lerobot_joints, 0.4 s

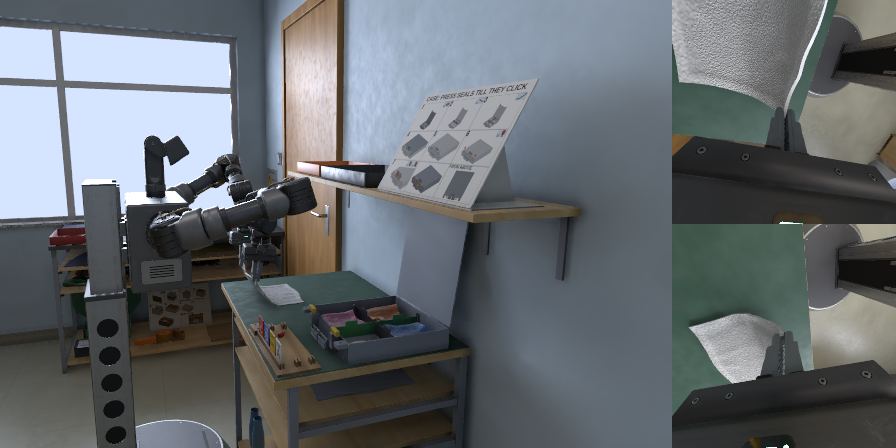R joints 108 16 -96 128 -69 16 116, 363 -62 896, -11 13 -98, -99 1 12, 4. L joints 118 29 -112 134 -60 18 -77, 370 163 895, -12 -10 -99, -99 3 12, 3. Torso joints 616. Base. Camera -53 -1699 1381, 40 90 -17, 91 -40 1
{"right_j1.pos": 107.8, "right_j2.pos": 16.1, "right_j3.pos": -95.8, "right_j4.pos": 128.1, "right_j5.pos": -68.7, "right_j6.pos": 15.8, "right_j7.pos": 116.2, "right_grip.pos": 4, "left_j1.pos": 118.2, "left_j2.pos": 29.1, "left_j3.pos": -111.7, "left_j4.pos": 133.9, "left_j5.pos": -60.1, "left_j6.pos": 17.9, "left_j7.pos": -76.6, "left_grip.pos": 2, "t1.pos": 616.4, "forward.pos": 0.0, "left.pos": 0.0, "turn_left.pos": 0.0}

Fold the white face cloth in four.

{"right_j1.pos": 107.1, "right_j2.pos": 16.2, "right_j3.pos": -97.9, "right_j4.pos": 116.6, "right_j5.pos": -70.4, "right_j6.pos": 23.1, "right_j7.pos": 104.7, "right_grip.pos": 5, "left_j1.pos": 116.5, "left_j2.pos": 26.7, "left_j3.pos": -113.5, "left_j4.pos": 120.3, "left_j5.pos": -62.4, "left_j6.pos": 26.7, "left_j7.pos": -87.3, "left_grip.pos": 4, "t1.pos": 616.4, "forward.pos": -0.1, "left.pos": 0.0, "turn_left.pos": 0.0}
